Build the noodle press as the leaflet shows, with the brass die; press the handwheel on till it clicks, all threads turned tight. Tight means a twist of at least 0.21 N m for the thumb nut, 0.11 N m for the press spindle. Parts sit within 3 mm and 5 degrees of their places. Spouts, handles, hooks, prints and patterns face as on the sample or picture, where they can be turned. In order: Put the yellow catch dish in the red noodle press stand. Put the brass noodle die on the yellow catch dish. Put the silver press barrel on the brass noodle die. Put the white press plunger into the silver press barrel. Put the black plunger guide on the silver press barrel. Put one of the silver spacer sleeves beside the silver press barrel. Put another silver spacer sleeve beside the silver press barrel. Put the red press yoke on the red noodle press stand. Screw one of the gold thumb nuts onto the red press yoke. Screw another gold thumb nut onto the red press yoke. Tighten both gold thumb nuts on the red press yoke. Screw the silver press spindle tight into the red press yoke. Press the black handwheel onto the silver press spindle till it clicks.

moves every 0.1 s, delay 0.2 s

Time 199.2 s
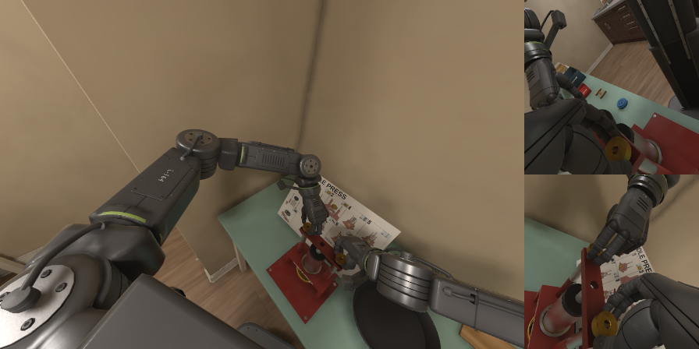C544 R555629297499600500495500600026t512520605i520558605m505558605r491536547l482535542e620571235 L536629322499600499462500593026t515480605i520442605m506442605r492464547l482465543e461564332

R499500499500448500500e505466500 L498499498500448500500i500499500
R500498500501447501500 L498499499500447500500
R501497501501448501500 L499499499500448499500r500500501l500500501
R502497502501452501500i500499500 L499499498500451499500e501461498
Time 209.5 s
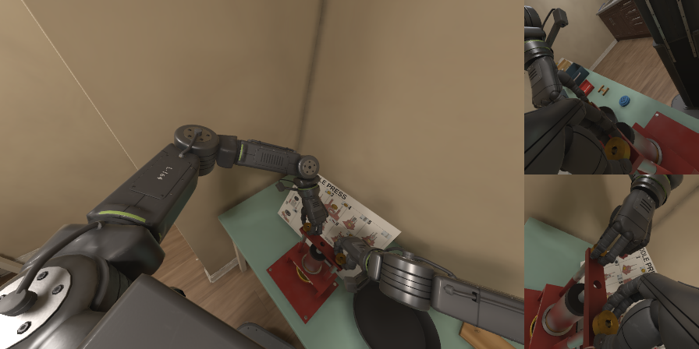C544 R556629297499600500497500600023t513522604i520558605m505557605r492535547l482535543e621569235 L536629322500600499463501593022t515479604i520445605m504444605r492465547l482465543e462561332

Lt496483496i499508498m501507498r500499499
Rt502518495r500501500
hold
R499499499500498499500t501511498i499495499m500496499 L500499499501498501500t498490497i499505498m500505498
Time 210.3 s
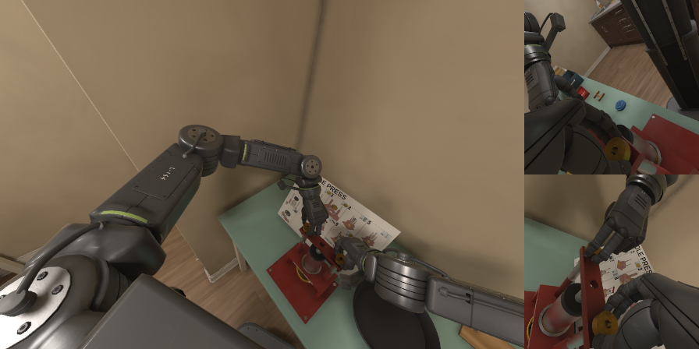C544 R556629297499600500500500600024t513521605i520558605m505557605r492536547l482535543e620570236 L536629322500600499467501594023t514480605i521444605m505443606r492464547l482465543e463561332

R499500499500450500500 L499500499500450500500i499498500m500497500
R499499499500447500500 L499499499500448500500t500501500
R500498499501447501500 L499499499500447499500e491459499
R500497501501452501500m500499499e495467519 L500498498500451499500t500500499i500499500r500500501l500500501e498467498
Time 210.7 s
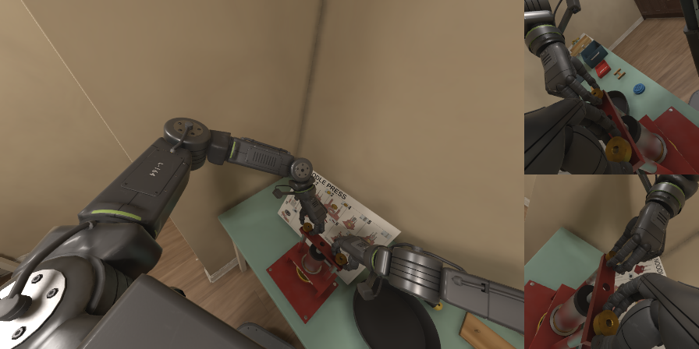C544 R555629297500600499461501592028t514519605i520560606m505560605r492535547l482535543e622563233 L537629322499600500432499574028t514482605i520442605m505441606r492464547l482465543e455557333

R501497502502463501500 L499498498499462498500l500501502e527436490
R500497502502474501500 L500498498499472498500e540438486
R500498500501480501500t500499500 L499498498499480500500t499499500r500500501l501502502e530457489
R500499499501483501500 L499498497499484500500t499499500r500500501l501501502
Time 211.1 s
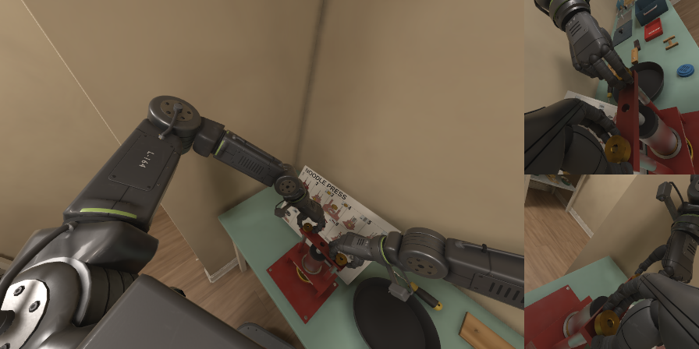C544 R556629297500600499419501558028t514519605i520560606m505560605r492535547l482535543e622553237 L537630322499600500404499528030t514482604i520440606m505440606r492464547l482465543e455544332

R498499499500484500500i500499500r500500501l500500501 L498499496499485500500r500500501
R497500499500485500500 L497499500500484499500r500500501
R497499499500482500500r500500501 L498499501501481499500r500500501
R499500498500471500500r500500502l500499502e494510514 L499499500501471500500r500500502l500500501e485525504
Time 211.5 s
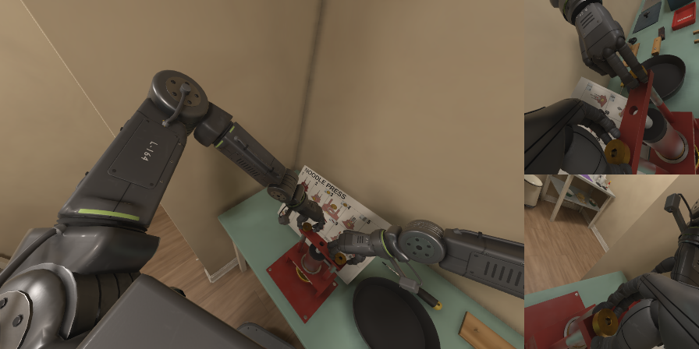C544 R556629298499600500408499540030t514518605i520561606m505560605r492535547l482535543e621554239 L536629322499600499400499508030t513483604i520440606m505440606r492464549l482467546e457537331

R500499498500460500500t499500500m500500501r500499504l500499503 L500499500501459500500e484545504
R500499499501451500500 L501499500501450500500l500500501
R499499500501449500500r500499503l501499502 L500498502501448499500r500500502l500500501
R498499500500455500500l501499502 L499498502501454499500l500500501e513527500
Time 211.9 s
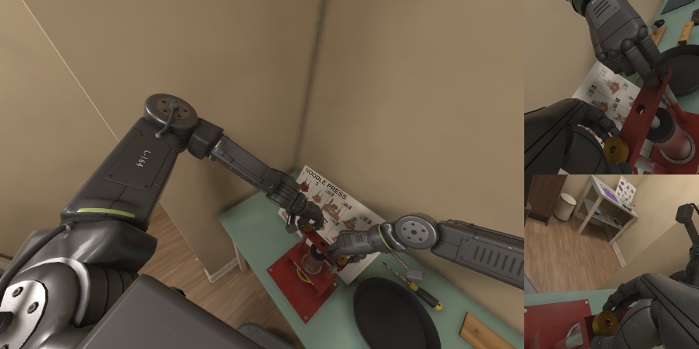C544 R556629297500600500401500513029t514518605i520560606m505560605r492535550l481534545e620556243 L537629321498600499402498479029t513482604i520440606m505439606r492464551l482467547e451547333

R498499499500465500500m500499499 L499498500501464499500l500500501
R499499498500478500500r500500501 L500499498501478499500r500500501l500500501
Rl500500501 Lr500501501l500500501
hold
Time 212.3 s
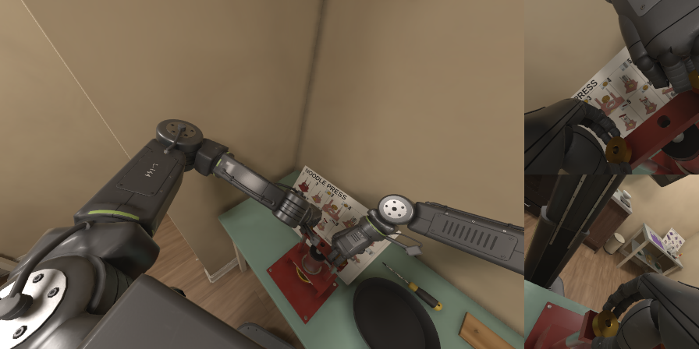C544 R556629297500600500407500462029t513518605i520560606m505560605r492534553l482533548e615560251 L537629322499600499425499433029t513482604i520440606m505440606r492464553l482467548e453559333

Rr500500501l500500501 Lr500501501
Ll501500501
Rt500502500i500498500r500500502l500500501 Li500501500m501502499r500501502
Rt500507500i500494500m500496501l500500501 Lt500496500i500506500m501506499
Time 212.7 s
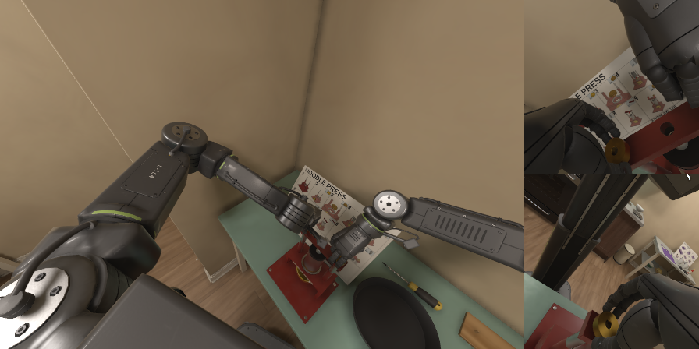C544 R556629297499600500412500453029t513518605i520560606m505559605r492534554l482533549e614560254 L537629322500600500432500427029t513482604i520440606m505440606r492466554l482467549e454560333

R499500499500501500500i500494500
R499500499500502500500t500501499i500499499m500495500 L499500499500502500500t499499500i500506500m499500500
R499500499500504500500t500507498i499496499m500498499 L498500499500504500500t500496499i500503499m499502499
R500500500500511500500t501514496i499493498m500496498r500500498l500500498e504497494 L498500499500511500500t501490498i499505498m500505498r500500498l500500499
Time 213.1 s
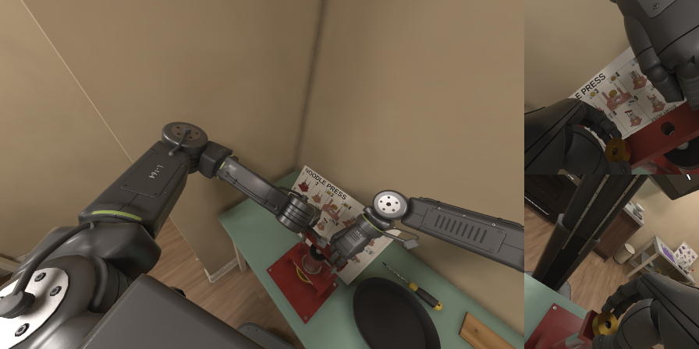C544 R556629297499600500411500454024t513520605i520557606m505558606r492534556l482533550e614560253 L537629322500600500432500427025t513481605i520444606m506442606r492466555l482467550e454560333

R500500500500521500500t502520495i499490498m500493497l501500498 L499500499500520500500t501484496i499508497m500509497l500500498
R499499500500533500500r500500497 L499499499500533500500t500487497m500507498r500500497e486485500
R499499499500545500500t502517495i498490497m500492497l501501498 L499500499500545500500i499507498l500500498
R499499499500551500500r500500498 L498500498499552500500t500486497m500507498r500500498l500500498
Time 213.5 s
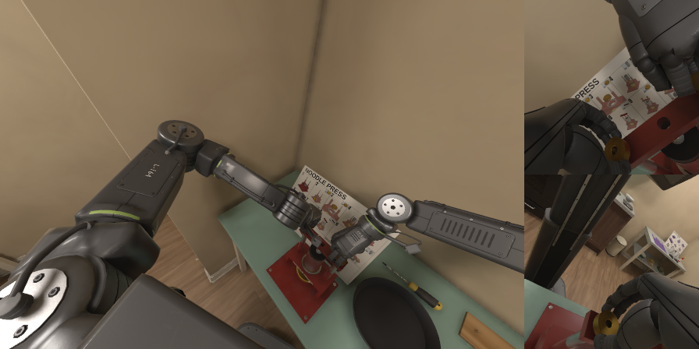C544 R556629297500600500405500467022t512522605i521557606m505558605r492534554l482533548e615559252 L537629322499600500422499437023t514479604i520444605m505443605r492466554l482467548e452559333

R499499499500552500500r500500498l500500498e513486473 L498500498499553500500t501485496i498508498m500508497r500500498e509454498
R499499499500549501500 L498500497498549499500r500500498l500500498
R499499499501540501500t502517495r500500498l500500498 L499499501500539498500m500510497r500500498e534449492
R499499499501532501500 L501497504501530497500r500500498l500499498
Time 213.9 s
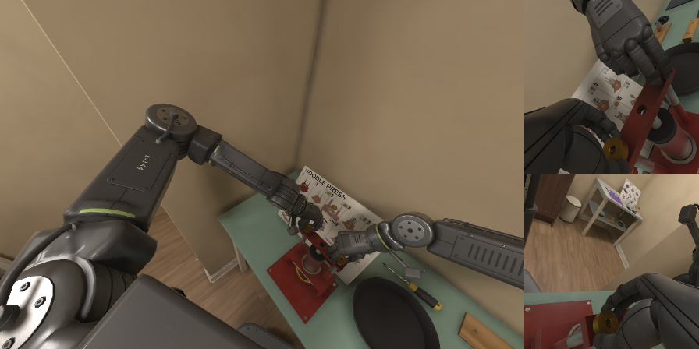C544 R556630297501600500402501522022t513522605i521557606m505557605r492534551l483533546e620557243 L536630321497600499401497489022t512478604i520444605m505441605r492467551l482467546e450550333

R499499499500526501500r500500498l500501498 L501497504501524498500
R498499499500524501500e503503492 L500498502500523499500
R498500500500526500500e505515487 L499498502500526499500t498486496m500508497r500499499l500499499e487530504
R499500499499536500500t503517495r499501499l500501499 L499498501500536499500
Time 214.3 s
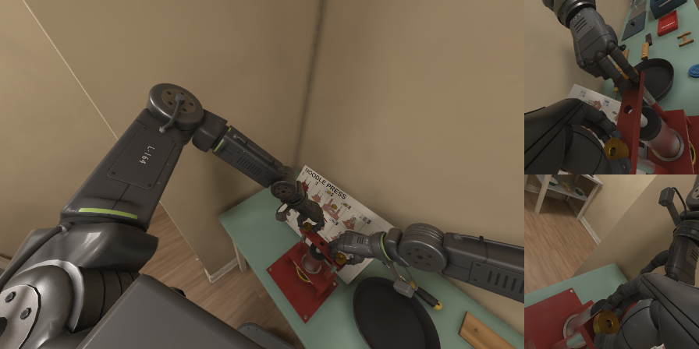C544 R556629298500600500417500556022t512523604i521557606m505558605r492534549l482534544e621551239 L536629322499600500403499524021t516478604i520445605m505443605r492467549l482466544e455541333

R499500499500547500500 L500498500500547499500t495487496
R500499500500555500500 L500498500499555499500t494487496r499499499l500500499e514549499
R500499501501557500500t505516495r500501499 L500498500498557499500
R501499501502551500500 L500498500498550499500
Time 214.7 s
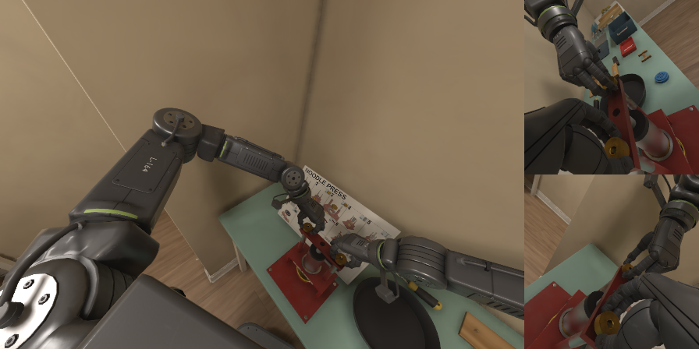C544 R556630297500600498445501584022t511523604i520557605m505558605r491534548l482535543e623558234 L537630322499600501421498561021t517478604i520444605m505443605r492466548l482465543e453552334

R500499501502540500500 L500498500499539499500t493487496r500499499e530509497
R500499500502525500500 L501498500499524500500
R500499500501513500500 L501498500500513500500
hold
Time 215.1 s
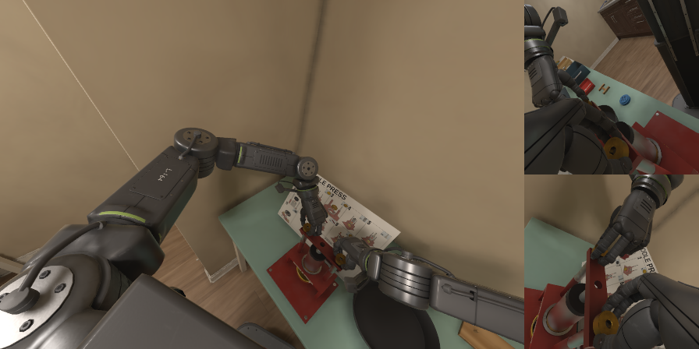C544 R556630298499600500495500600023t513521605i520556605m505557605r492535547l482535543e621569236 L536630322500600500462500593021t516478604i520445605m505443605r491465547l482465543e461563333

hold
hold
R500499500500499500500t504517495r500501500 L501498499500499500500t494487496i499507498
R500499499500495500500t502508498i499496499m500497499 L501498499500495500500t497494499i500504499m500504499
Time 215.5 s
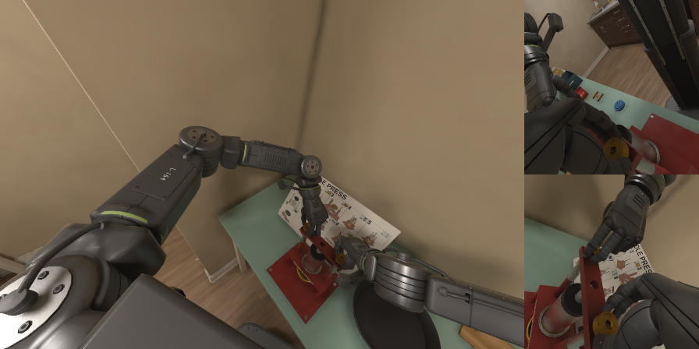C544 R556629298499600501503499600023t513521605i520556605m505557605r492535547l482535543e621570237 L536630322500600500469500595022t515478604i520445605m505443605r492464547l482465542e464562333

R500499499500488500500t499500500i500501500m500501500r500499500 L501498499500488500500t501500500i500499500m500499500
R500499499500474499500t500499500r500499500e506484491 L501498499500474501500t500501500e482494502
R500499499500461499500t500499500i500502500m500502500 L501498499500461501500t500501500i499498500m500498500
R499500499500452500500t500498500i500502500m500502500 L500499499500452501500t499501500e469483502
